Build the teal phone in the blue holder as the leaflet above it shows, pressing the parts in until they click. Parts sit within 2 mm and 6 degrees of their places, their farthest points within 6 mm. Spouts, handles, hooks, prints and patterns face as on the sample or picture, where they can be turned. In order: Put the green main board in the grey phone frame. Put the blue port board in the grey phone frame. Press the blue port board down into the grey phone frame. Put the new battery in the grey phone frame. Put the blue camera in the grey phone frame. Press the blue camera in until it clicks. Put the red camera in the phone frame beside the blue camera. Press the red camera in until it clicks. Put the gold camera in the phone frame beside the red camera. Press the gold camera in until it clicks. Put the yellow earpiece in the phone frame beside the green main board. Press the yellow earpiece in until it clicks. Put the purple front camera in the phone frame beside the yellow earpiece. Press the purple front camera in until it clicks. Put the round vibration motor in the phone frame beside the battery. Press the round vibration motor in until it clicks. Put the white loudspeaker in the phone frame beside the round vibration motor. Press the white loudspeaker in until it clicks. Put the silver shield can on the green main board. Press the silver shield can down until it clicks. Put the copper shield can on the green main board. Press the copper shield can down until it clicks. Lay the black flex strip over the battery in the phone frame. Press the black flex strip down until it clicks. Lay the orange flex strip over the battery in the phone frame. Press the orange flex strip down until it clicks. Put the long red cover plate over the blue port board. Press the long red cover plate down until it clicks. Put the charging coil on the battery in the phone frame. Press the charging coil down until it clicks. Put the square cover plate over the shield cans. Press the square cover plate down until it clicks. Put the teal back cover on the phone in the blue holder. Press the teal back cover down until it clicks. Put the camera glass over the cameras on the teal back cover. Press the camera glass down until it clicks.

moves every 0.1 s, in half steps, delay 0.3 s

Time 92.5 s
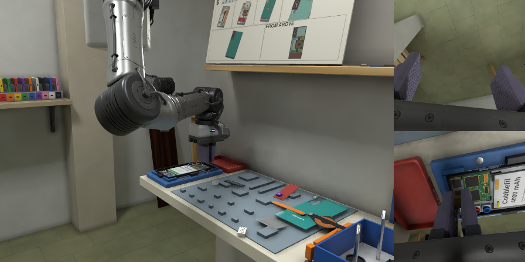C512 R511572478500600500420500440009e469522408 L468570588500600500488500599094e420511653

R500504500
R500508500
R498508499
R498506499
hold
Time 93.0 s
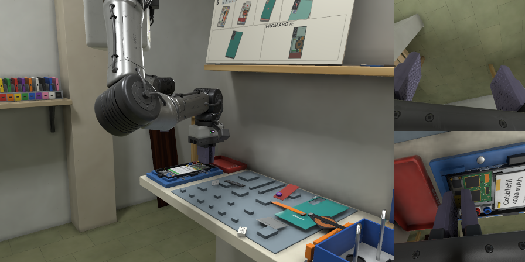C512 R511573478500600500420500440009e469522408 L468570588500600500488500599094e420511653

R500500500502500501504
hold
R501500498500500500500
hold
R500498500
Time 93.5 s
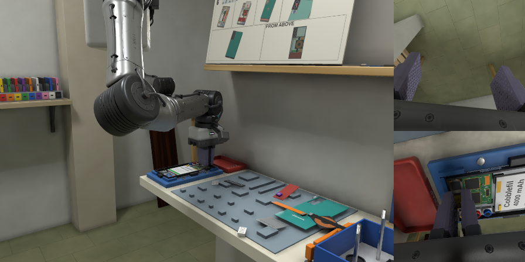C512 R511574478500600500420500440009e469522408 L468570588500600500488500599094e420511653

R500488500
R500480500
R500486500
hold
hold
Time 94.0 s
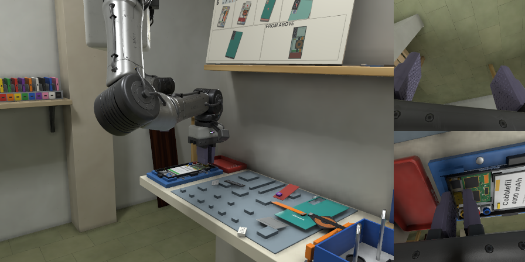C512 R510572478500600500420500440013e469521408 L468570588500600500488500599094e420511653

R505500494494500495487
R508502484487500490500
R507504481485500489500
R507506481486500491500
R505510489492500494500
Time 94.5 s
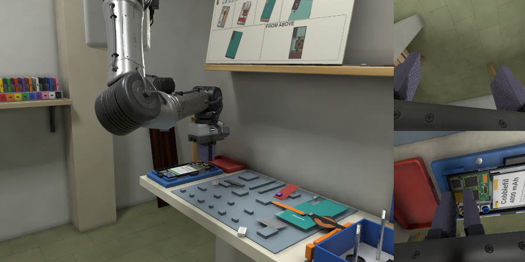C512 R511571476504600496420500440008e469521407 L468570588500600500488500599094e420511653

R502514496
R498518499
R500520500
R500524500
R499528502
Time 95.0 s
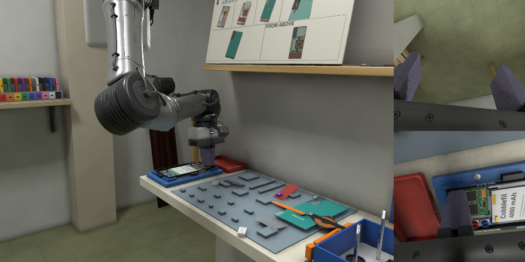C512 R512574474508599489420500440000e469521407 L468570588500600500489500599094e420511653

R499530502
hold
hold
R500508500
R504490495496500498520
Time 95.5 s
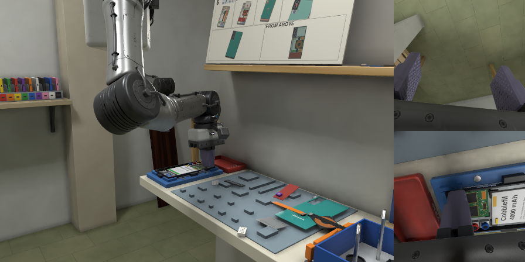C512 R512574474508599491420501440000e469521407 L469570587500600500489500599094e420511652

R529478472498500499500
R552474445501500503500e518464466
R567484428505500504500e518458462
R569496429505498503500
R569500429505498503500
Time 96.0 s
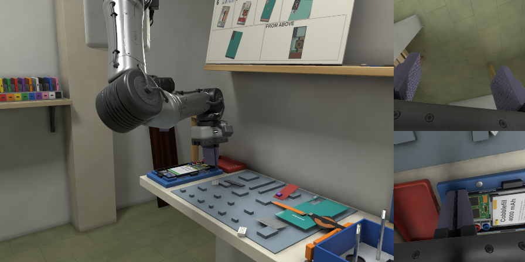C512 R518571468507599490420500440011e472517403 L468570588500600500488500599094e420511653

R570500427505500504500
R572500428505500504500
R569500429505498503500
R566500429505498503500
R562500434505498503500
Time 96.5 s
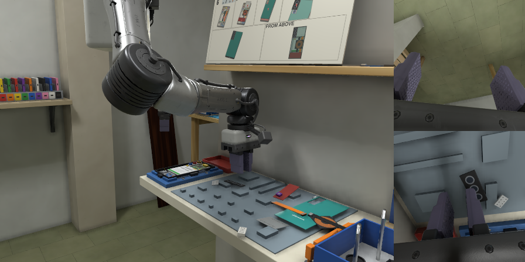C512 R537571448503600496421500439020e478507395 L469570588500600500488500599094e420511653

R548500450504500502500
R533500467502500501500
R516502485502500501500
hold
hold
